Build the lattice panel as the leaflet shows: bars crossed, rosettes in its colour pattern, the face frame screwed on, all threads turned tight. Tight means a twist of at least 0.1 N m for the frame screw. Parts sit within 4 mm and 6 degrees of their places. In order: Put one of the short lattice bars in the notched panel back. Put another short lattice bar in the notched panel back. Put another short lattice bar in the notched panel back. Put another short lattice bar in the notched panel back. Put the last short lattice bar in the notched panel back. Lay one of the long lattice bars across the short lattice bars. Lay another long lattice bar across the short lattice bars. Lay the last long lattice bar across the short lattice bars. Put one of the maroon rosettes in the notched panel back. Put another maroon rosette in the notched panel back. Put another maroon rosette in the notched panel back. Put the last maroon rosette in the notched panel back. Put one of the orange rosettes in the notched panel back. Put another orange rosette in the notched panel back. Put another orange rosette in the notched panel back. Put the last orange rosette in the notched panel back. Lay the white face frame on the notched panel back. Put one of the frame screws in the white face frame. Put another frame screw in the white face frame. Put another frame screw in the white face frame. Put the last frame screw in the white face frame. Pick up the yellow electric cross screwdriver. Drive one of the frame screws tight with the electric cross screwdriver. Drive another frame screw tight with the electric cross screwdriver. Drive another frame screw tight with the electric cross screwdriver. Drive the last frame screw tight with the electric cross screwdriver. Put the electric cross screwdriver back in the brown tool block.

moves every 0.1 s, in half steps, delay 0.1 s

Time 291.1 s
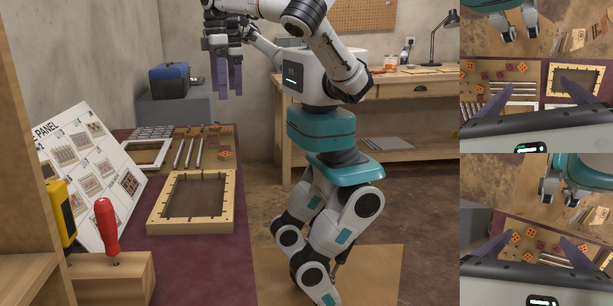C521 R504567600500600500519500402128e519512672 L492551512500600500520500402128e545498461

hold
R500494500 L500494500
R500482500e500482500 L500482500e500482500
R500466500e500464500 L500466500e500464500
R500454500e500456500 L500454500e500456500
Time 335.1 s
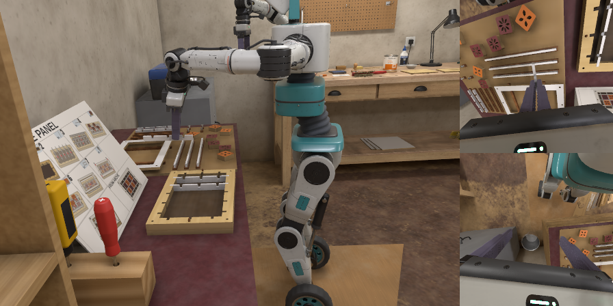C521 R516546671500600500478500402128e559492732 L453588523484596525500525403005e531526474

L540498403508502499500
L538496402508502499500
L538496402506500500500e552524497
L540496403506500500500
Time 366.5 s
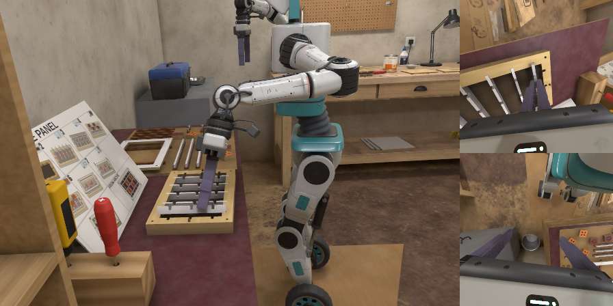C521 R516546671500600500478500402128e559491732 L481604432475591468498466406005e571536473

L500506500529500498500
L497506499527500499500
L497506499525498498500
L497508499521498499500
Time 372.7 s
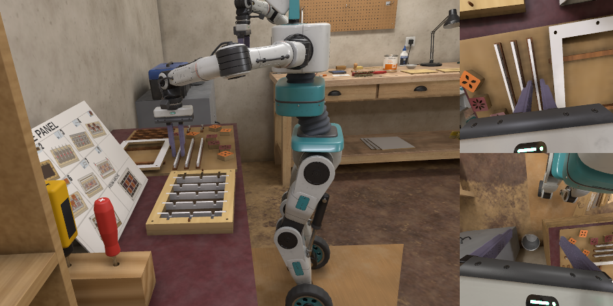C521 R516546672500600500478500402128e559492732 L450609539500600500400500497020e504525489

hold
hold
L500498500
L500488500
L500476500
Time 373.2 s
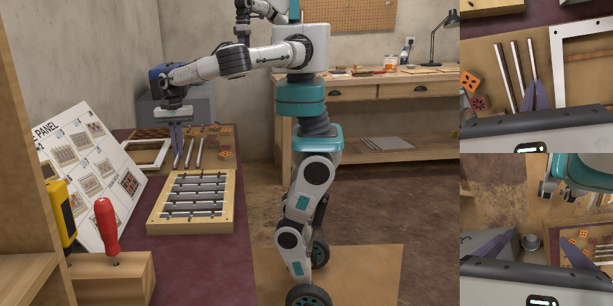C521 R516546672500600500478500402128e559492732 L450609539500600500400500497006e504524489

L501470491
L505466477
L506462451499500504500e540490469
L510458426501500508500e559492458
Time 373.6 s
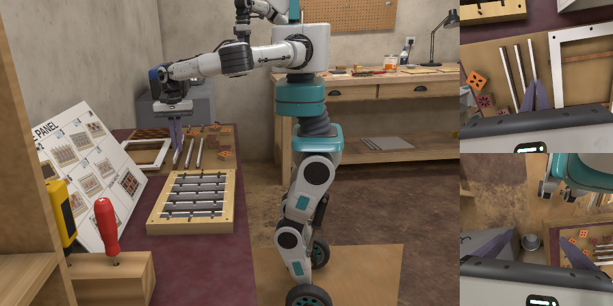C521 R516546672500600500478500402128e559492732 L451603537500600500400500497006e506523487

L513458411501500510500
L513460404500502513500
L512464400500502513500
L512470400499502515500
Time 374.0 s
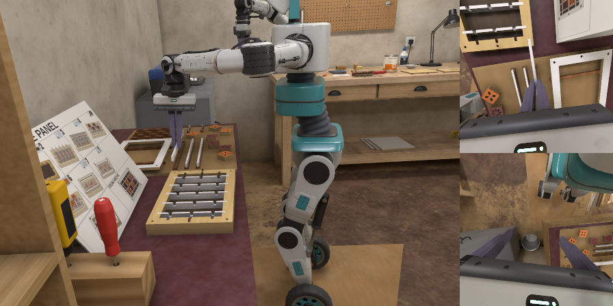C521 R516546671500600500478500402128e559492732 L453594518492600501400492497006e522523477

L511480399500502517500
L512488396500502517500
L511496394500502517500e576526488
L511502394500502517500
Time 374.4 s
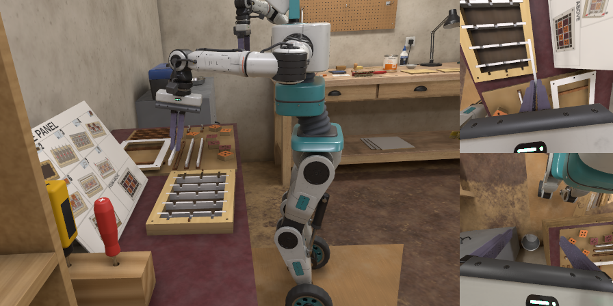C521 R516546672500600500478500402128e559492732 L456589496480598502402480499006e541528471

L512502396500502517500
L512502396501500515500
L512506396501500515500e543520502
L513516398500502513500
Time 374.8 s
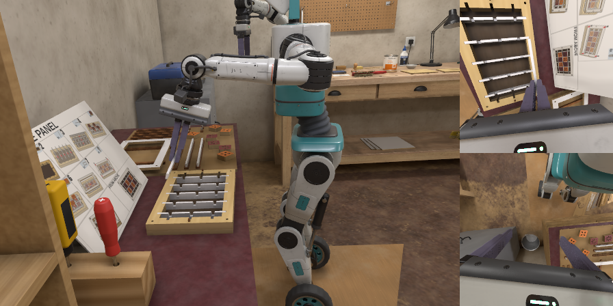C521 R516546672500600500478500402128e559492732 L459589474468595503405468500006e555532470

L511536411500502511500
L509554429499500509500
L506552456
L503538480499500503500
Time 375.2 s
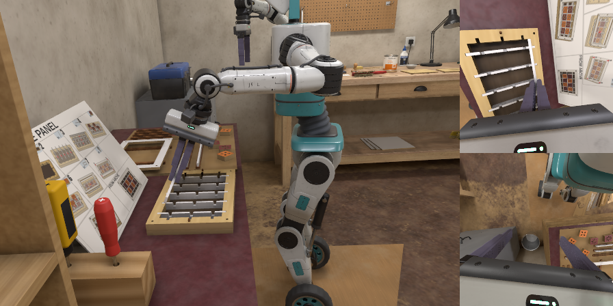C521 R516546671500600500478500402128e559492732 L462597454461592504408460501006e561535471

L500520494
hold
hold
hold
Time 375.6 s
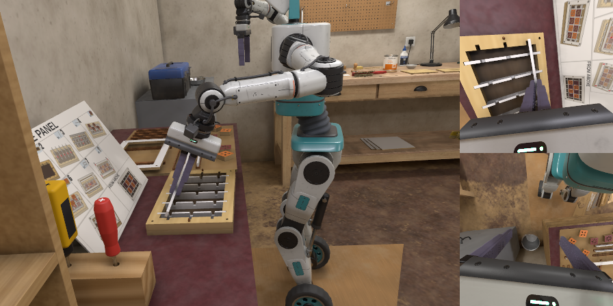C521 R516546672500600500478500402128e559491732 L462602451459591503409459501006e561535471

L503502501
L503506501
L503510501
L504508501500498500500
L506506500
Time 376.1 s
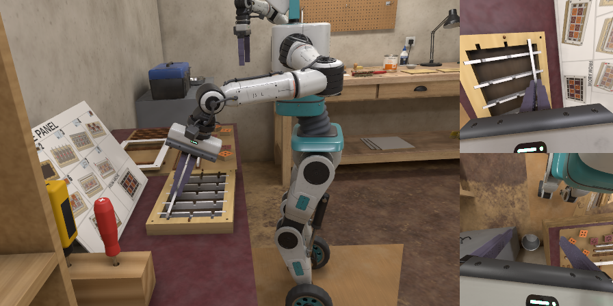C521 R516546672500600500478500402128e559491732 L462603452460591503409460501006e561535471

L503502497500498500500
L501502496e498508501
L501504496498498501500
L501504497496500499500
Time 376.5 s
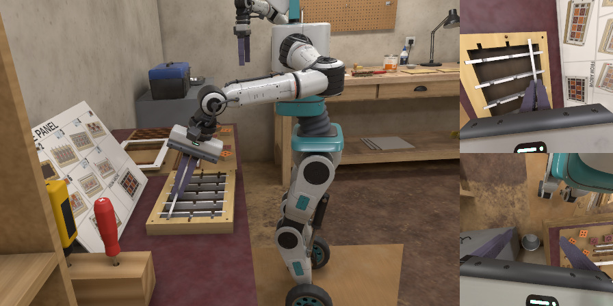C521 R516546672500600500478500402128e559492732 L463604451459591503409459500006e562536471

L503504501497502492500
L503502501498502484500
L503504501500502475500
L501506502499500468500
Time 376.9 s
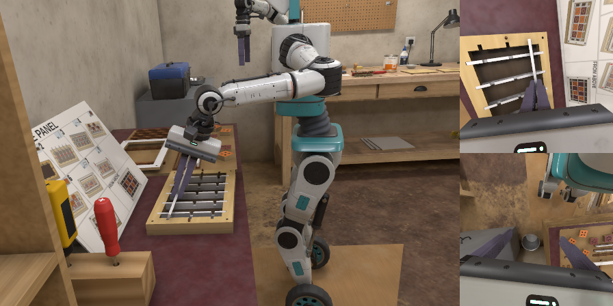C521 R516546672500600500478500402128e559492732 L463605451464593501407464502006e559535471

L501506502498500469500
L500508500498500471500
L500508500499500473500
L500506500499500479500
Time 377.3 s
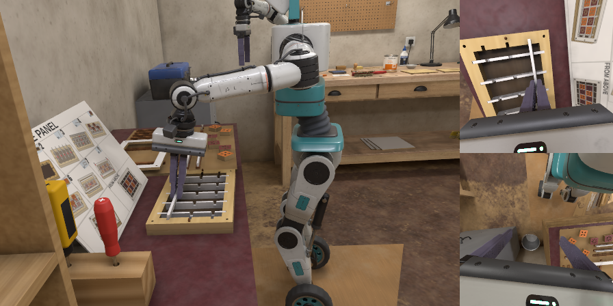C521 R516546672500600500478500402128e559492732 L462606451489599501401489502006e540529472

L499506498499500485500
L499508498499500490500
L500510500
L500512500499500498500
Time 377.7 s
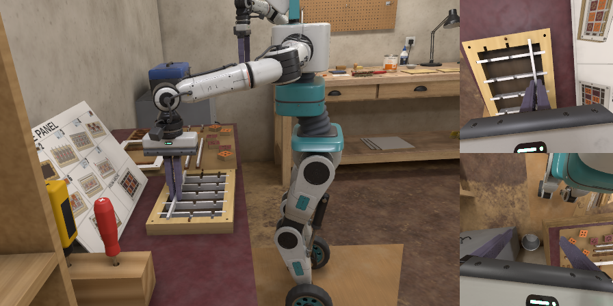C521 R516546672500600500478500402128e559492732 L462607451499600500400499502006e534527473

L500508500
hold
hold
L500500500500500500511
hold
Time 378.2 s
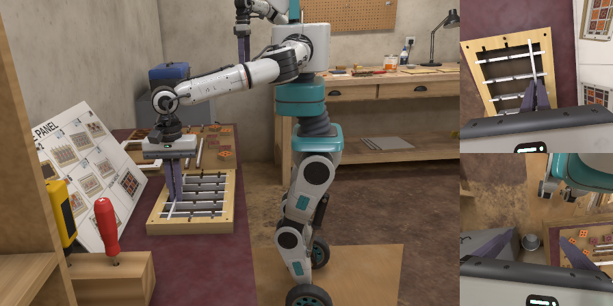C521 R516546672500600500478500402128e559492732 L462609451500600500400500502006e533527473

hold
hold
L498498501
L498484501
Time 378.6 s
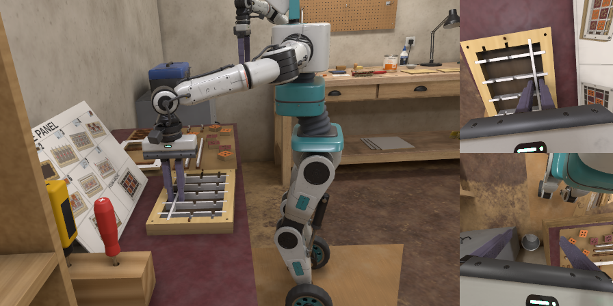C521 R516546672500600500478500402128e559492732 L462609451500600500400500502017e533527473

L498472505
L499468522
L499468545500500500506
L498464573
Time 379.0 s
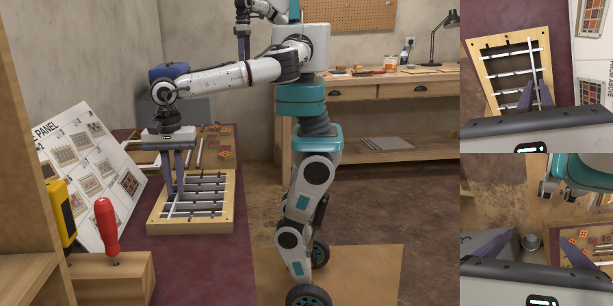C521 R516546671500600500478500402128e559492732 L462603455500600500400500502017e534527473

L498462596
L499462606500498500500
L500464608
L498468609502498499500
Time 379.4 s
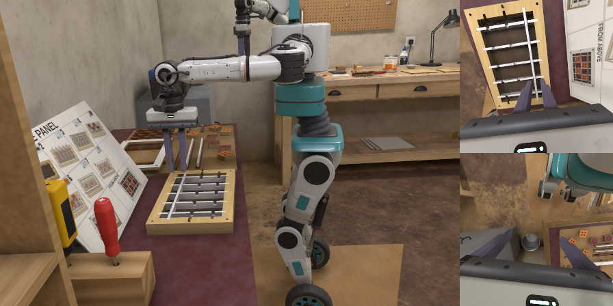C521 R516546672500600500478500402128e559492731 L461595475499600499400499501023e537527472

L497474611
L498482613502498499500
L500490614502496499500
L500494614
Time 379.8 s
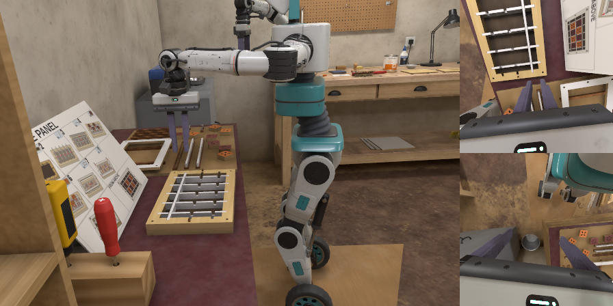C521 R516546672500600500478500402128e559492731 L461590499499600499400499499023e533526473

Re500500500 L498498615e448478521
L498504613501498497500
L498512609
L500538597502498499500
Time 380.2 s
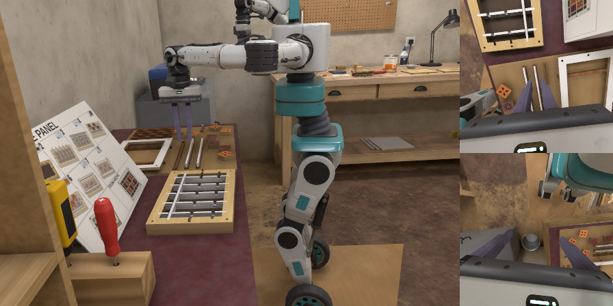C521 R516546672500600500478500402128e559491731 L460590524500600499400500497023e521522478

L499554581502498499500
L499554551
L500542523
L500522506
